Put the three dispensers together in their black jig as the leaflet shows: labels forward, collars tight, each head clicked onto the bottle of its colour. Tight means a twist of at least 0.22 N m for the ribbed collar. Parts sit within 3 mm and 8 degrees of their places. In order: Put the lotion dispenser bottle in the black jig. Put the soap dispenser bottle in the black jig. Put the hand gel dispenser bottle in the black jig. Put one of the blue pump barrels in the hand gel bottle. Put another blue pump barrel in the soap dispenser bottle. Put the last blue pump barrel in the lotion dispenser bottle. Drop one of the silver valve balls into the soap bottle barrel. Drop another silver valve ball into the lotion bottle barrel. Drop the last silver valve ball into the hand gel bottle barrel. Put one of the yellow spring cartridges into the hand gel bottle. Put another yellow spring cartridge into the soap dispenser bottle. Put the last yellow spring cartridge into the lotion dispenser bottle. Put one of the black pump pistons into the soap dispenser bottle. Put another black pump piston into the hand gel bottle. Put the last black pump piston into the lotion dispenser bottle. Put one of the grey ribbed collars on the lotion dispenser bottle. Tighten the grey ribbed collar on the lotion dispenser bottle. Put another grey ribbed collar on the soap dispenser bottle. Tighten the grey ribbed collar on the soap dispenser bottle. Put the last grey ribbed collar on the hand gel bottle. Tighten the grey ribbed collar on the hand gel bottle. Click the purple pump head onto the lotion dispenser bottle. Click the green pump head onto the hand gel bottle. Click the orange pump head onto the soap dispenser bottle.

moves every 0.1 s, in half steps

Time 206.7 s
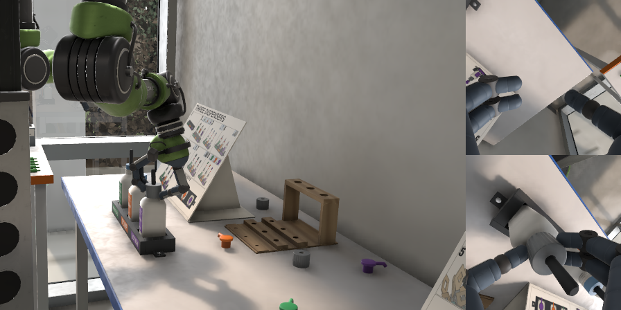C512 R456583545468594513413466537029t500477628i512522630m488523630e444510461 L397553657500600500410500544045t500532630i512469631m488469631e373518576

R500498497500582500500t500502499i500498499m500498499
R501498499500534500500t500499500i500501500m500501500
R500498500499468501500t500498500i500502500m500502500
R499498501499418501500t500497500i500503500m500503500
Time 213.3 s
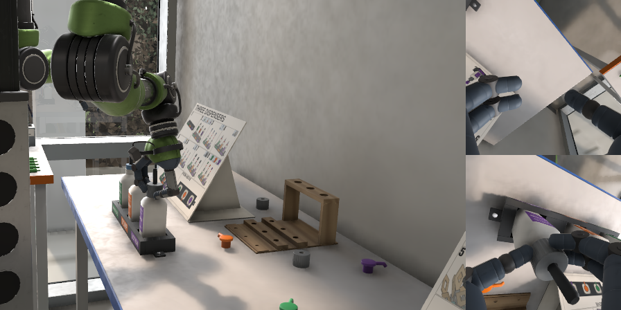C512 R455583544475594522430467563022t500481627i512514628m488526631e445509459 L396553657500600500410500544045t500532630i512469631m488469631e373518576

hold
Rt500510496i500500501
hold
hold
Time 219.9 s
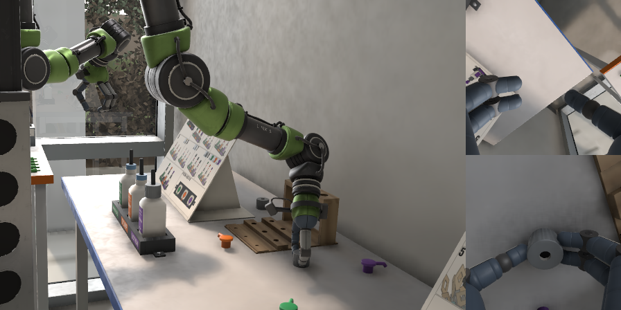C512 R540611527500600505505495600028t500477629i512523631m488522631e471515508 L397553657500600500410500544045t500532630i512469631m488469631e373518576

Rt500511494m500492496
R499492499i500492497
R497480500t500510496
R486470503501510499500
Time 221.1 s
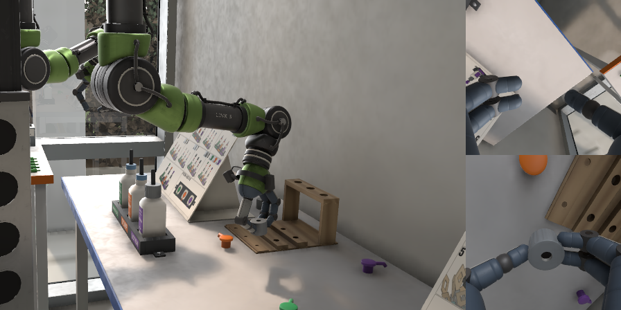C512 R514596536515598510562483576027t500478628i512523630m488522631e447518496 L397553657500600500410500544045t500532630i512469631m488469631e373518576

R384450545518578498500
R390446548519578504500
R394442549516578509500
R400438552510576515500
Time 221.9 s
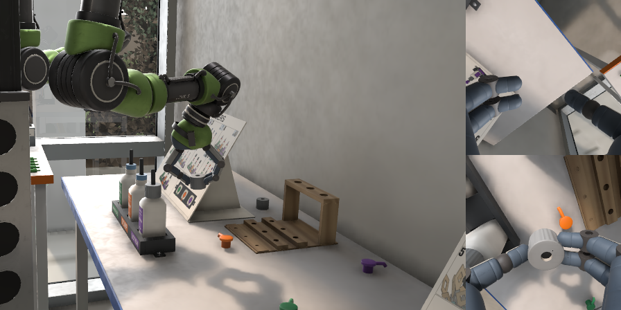C512 R479576553513599506599487502027t500478628i512523630m488522631e437515481 L397553657500600500410500544045t500532630i512469631m488469631e373518576

R397438543495534520500
R397444540495524514500
R398448539497516509500
R404456539
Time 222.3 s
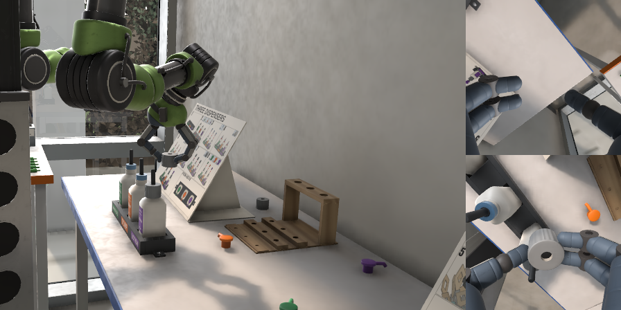C512 R461566560505600501599495486027t500479628i512523630m488522631e441515478 L397553657500600500410500544045t500532630i512469631m488469631e373518576

R411464534
R422474531501498499500
R436484528503496497500
R453492521t500509497i500491496m500491496
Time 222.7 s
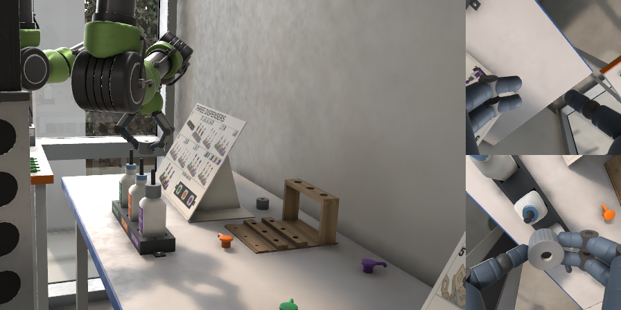C512 R449561565506600500599494485027t500479628i512523630m488522631e447516478 L397553657500600500410500544045t500532630i512469631m488469631e373518576

hold
hold
hold
hold
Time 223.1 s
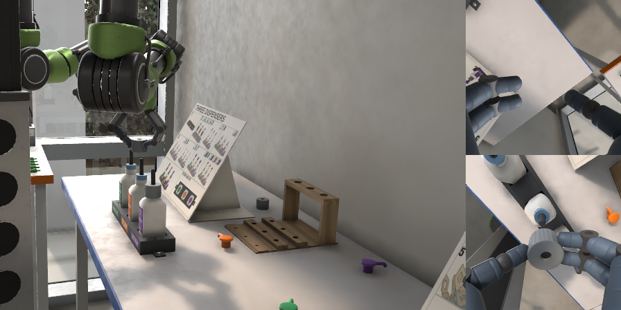C512 R445561567506600502599494486027t500478629i512523630m488522631e448516479 L397553658500600500410500544045t500532630i512469631m488469631e373518576

R502516515
R504534528501500499500
R504546528
R502550515
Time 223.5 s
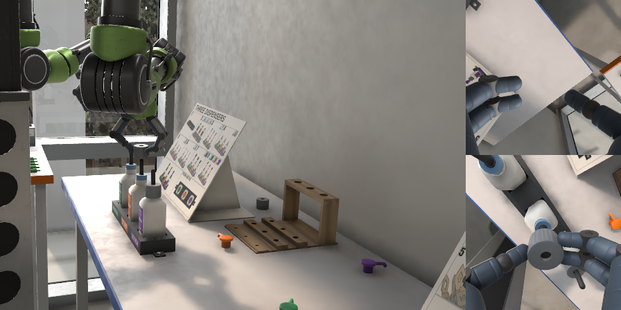C512 R445565570507600502599493486027t500478629i512523630m488522631e448516482 L397553657500600500410500544045t500532630i512469631m488469631e373518576

R500544503
R499534499
R498524496
R498518496
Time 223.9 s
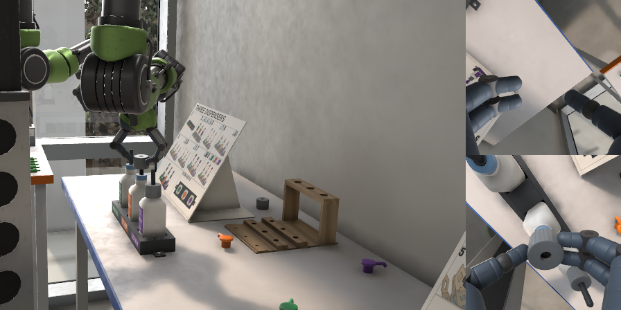C512 R445572571507600502599493486027t500478629i512523630m488522631e448516482 L397553657500600500410500544045t500532630i512469631m488469631e373518576

R499514499
R499512499
hold
hold
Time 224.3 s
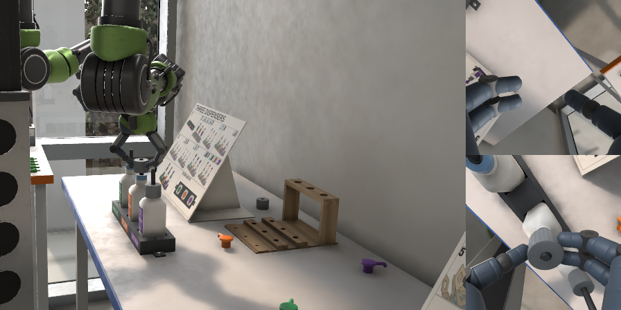C512 R445574571507600502599493486027t500478629i512523630m488522631e448516482 L397553658500600500410500544045t500532630i512469631m488469631e373518576

hold
hold
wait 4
R501504496496500499500t500511495i500490495m500490495
R501508493493500499500
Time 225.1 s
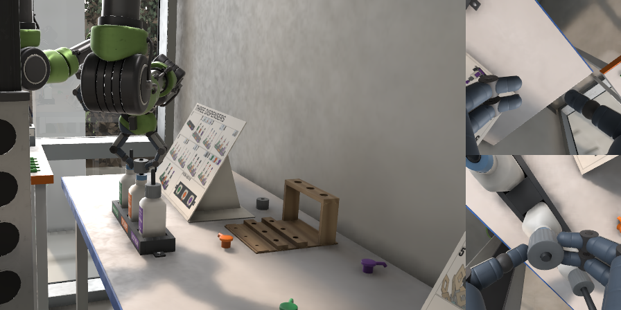C512 R445575571507600501599493486027t500478629i512522630m488522630e448516482 L397553658500600500410500544045t500532630i512469631m488469631e373518576

R500514494m500489495
R500516497
R500518497
R500518497
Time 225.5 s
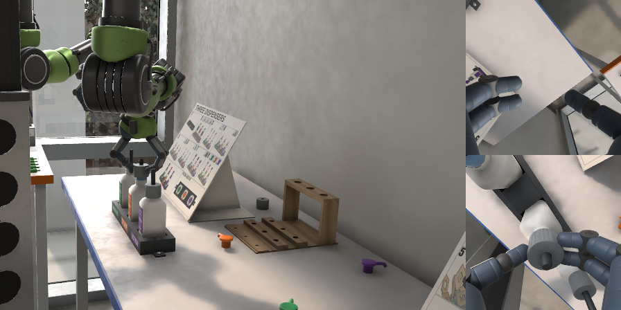C512 R446577570508600499599492487027t500478629i512522630m488522630e449517483 L397553658500600500410500544045t500532630i512469631m488469631e373518576

R500516497
R499514499
R500510500
R499510499500506500500
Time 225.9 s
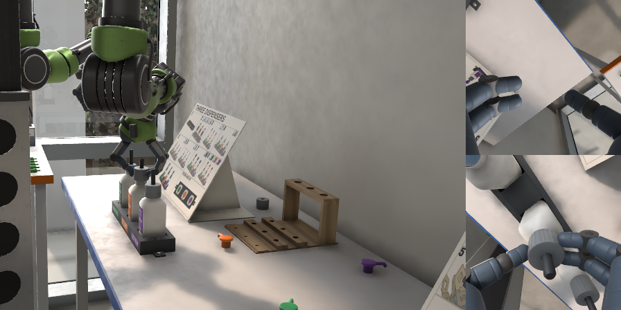C512 R446579570507600499599493486027t500479629i512523630m488522630e449517483 L397553657500600500410500544045t500532630i512469631m488469631e373518576

R499508499500534500500
R499508499500568500500
R500508500500592500500
R501506499500604500500
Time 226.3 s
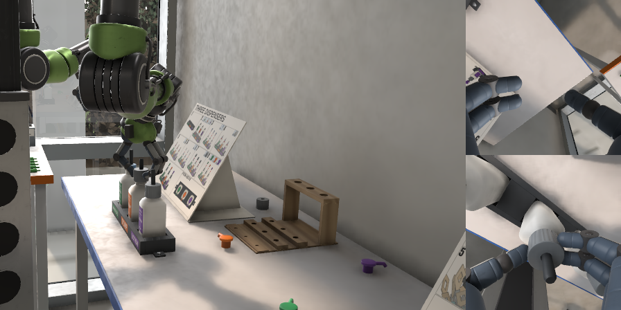C512 R445580571507600496587492451027t500479629i512523630m488522630e448516479 L397553657500600500410500544045t500532630i512469631m488469631e373518576

R500502500500608500500
R501502499501608501500
R501502499503608500500
R500502497503602500500
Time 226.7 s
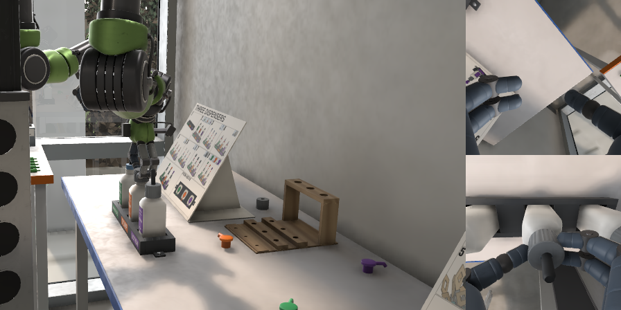C512 R446580571503600492541492409027t500479628i512523630m488522630e450515474 L397553657500600500410500544045t500532630i512469631m488469631e373518576

R499502499503572500500
R499502499503540500500
hold
hold
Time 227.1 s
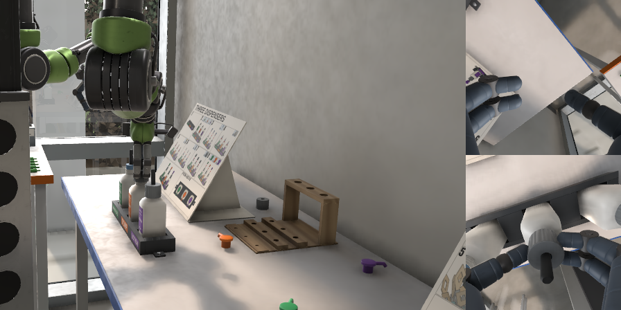C512 R446580571500600493518493402027t500478629i512523630m488522630e451514472 L397553657500600500410500544045t500532630i512469631m488469631e373518576

hold
hold
R500500497t500505498i500495498m500494498
R500498497497492497500t500500499i500499500m500499500
R501500496488456492500t500499500i500501500m500501500
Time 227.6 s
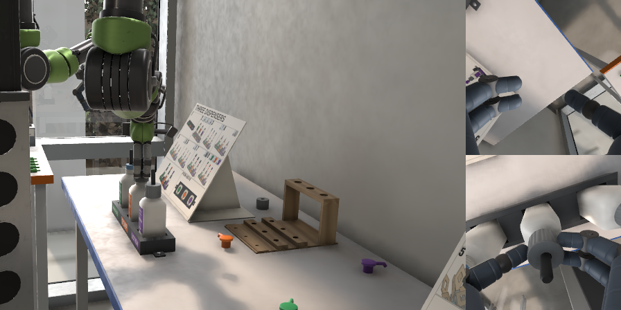C512 R446580571502600492520492402029t500477629i512523630m488522631e451514472 L397553657500600500410500544045t500532630i512469631m488469631e373518576

R501500493478414488500t500498500i500503500m500503500
R500500494473382483500t500497500i500504500m500504500
R499500499472368477500t500492500i500508500m500508500
R497500500475362471500t500491500i500506500m500508500
